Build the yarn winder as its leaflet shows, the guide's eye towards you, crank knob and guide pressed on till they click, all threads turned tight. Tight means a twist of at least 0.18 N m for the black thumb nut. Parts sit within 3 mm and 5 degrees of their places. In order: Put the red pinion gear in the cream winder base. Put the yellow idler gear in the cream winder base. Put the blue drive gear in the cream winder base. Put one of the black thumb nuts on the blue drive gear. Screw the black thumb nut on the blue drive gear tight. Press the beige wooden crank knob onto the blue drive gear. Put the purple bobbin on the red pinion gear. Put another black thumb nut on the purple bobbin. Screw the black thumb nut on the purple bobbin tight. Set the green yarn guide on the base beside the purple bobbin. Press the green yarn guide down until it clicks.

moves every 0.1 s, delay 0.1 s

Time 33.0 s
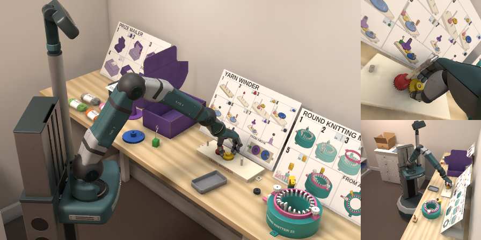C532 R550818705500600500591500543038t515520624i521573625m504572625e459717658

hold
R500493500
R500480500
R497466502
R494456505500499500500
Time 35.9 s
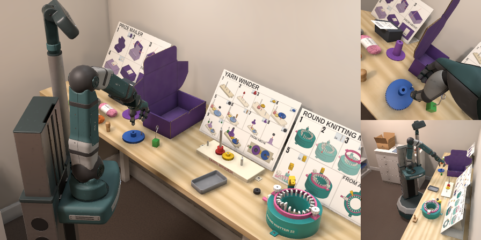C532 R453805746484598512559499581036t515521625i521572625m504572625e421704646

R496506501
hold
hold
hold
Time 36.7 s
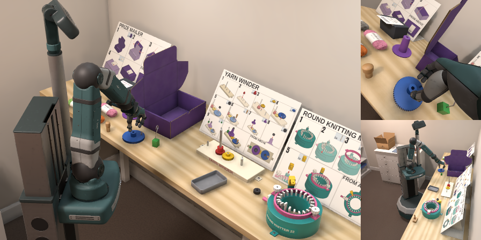C532 R450815748483598512557500582036t515521625i521572625m504572625e423705653

R497517501
R499509501
R500504500
hold
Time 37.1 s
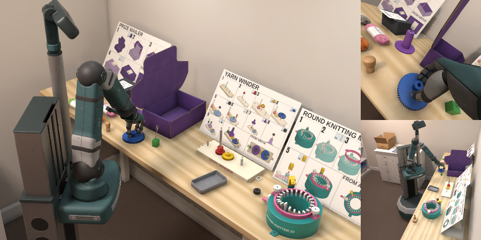C532 R449822748483598512557500582036t515521625i521572625m504572625e425707659

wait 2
Rt500506500i501496500m500495500
hold
Ri500496500m500495500
Rt500505500i500496500m500495500
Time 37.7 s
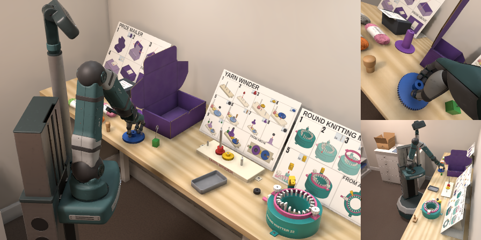C532 R449822748483598512557500582029t515525625i521570625m504569625e425707659

Rt500505500i500496500m500495500
Rt500505500i500496500m500495500
Rt500500499i500496500m500495500
Ri500496500m500500499
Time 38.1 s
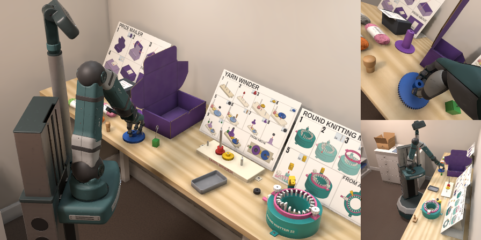C532 R449822748483598512557500582021t515529625i521565625m504564626e425707659

Rt500505499i500499500m501498499
Rt501514497i500496499m501497499
Rt502520495i499493497m500495498
Rt501515496i499493498
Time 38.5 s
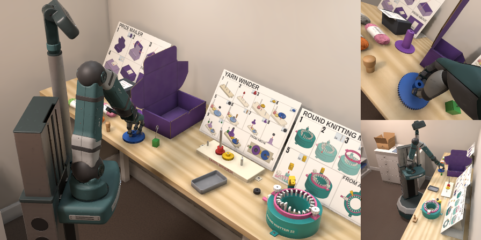C532 R449822748483598512557500582019t515530624i521564625m504564625e425707659

R500492500m500494498
R500480499t501513496i500493498
R503467496500501500500
R509457492500503500500
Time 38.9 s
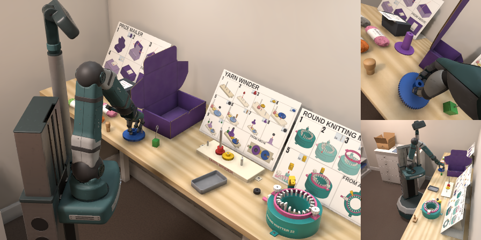C532 R449818748483598512557499582017t515531624i521564625m504564626e424706656

R516455486500505500500t501514496i499491497m501493497
R523459480499507500500t501516495i499490497m500492497
R530467474499509500500t501518494i499489496
R535476470500512500500m500492497
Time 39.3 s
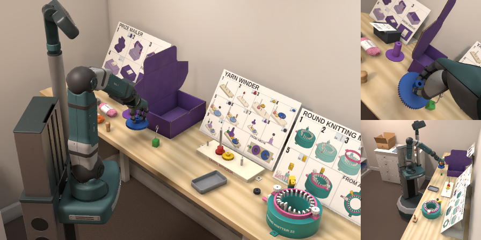C532 R455800742484598514563500578017t515531624i521563625m504564626e419704641

R539485467500513500500
R542492465499514500500
R543497465499514500500
R545501464499515499500
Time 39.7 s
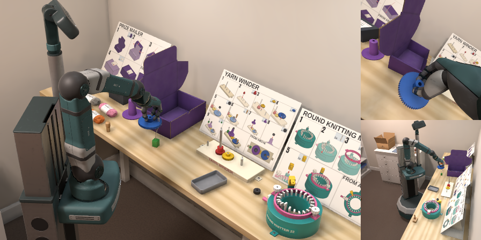C532 R471792730486598517576500565017t515531624i521563625m504563625e414704633

R546504464500515499500
R546506466499514499500
R547508468499514500500
R548509470499514499500
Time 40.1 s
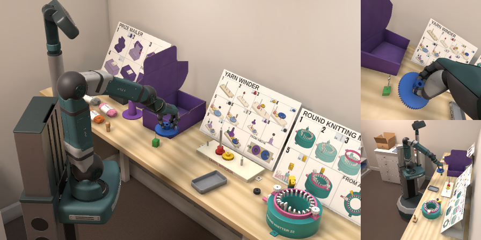C532 R489793716490598519588500547017t515531624i521563625m504563625e413704634

R550509472500513499500
R551508474499512499500
R552507477499511499500
R553505479500510499500
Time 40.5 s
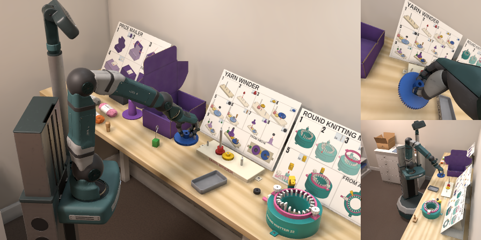C532 R509796705493598521596500529017t515531624i521563625m504563625e421704640

R553503480500509499500
R553502481499508499500
R553502483500507499500
R553502484500507499500
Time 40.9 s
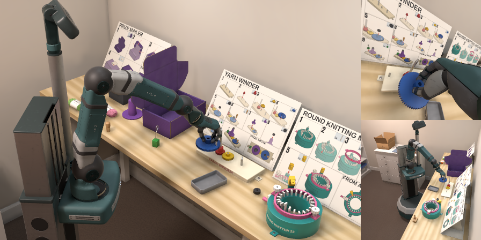C532 R531798698496598521599500516017t515531624i521563625m504563625e435706646

R552503484500507500500
R552505485500506499500
R545507487500505499500
R533509490
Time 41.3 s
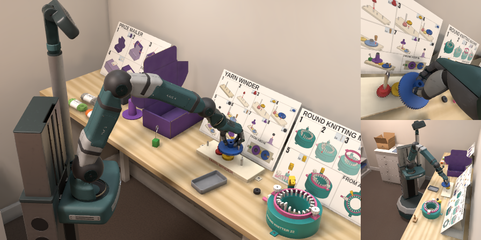C532 R554799693498598521600500506017t515531624i521563625m504563625e450711650

R519509494500502499500
R510508496
R504505498
R501502499
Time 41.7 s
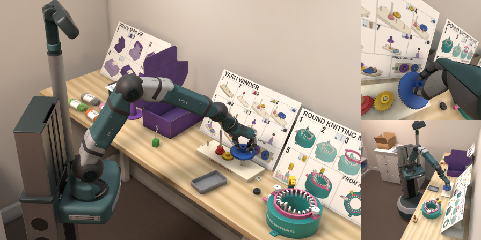C532 R563802691499598521600500503017t515531624i521563625m504563625e458715651

hold
hold
hold
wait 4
R499500500499499500500
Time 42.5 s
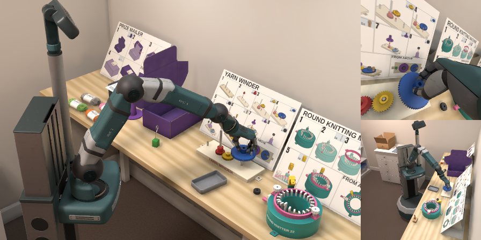C532 R564803690500598521600500503017t515531624i521563625m504563625e459715651

R499501500
R499501501499499499500
R500501501499498499500
R499500500
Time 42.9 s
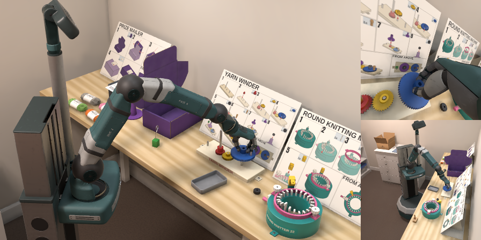C532 R564803690500598520600499504017t515531624i521563625m504563625e459715651

R499501500499499500500
R499501500499498500500
R500501500499498500500
R499501500499498500500
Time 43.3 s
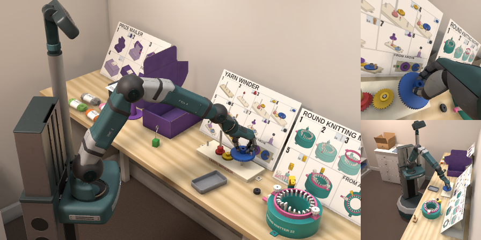C532 R563804690500598518600499507017t515531624i521563625m504563625e459715651

R499502500
R499502500499499499500
R500502500499498499500
R500503501
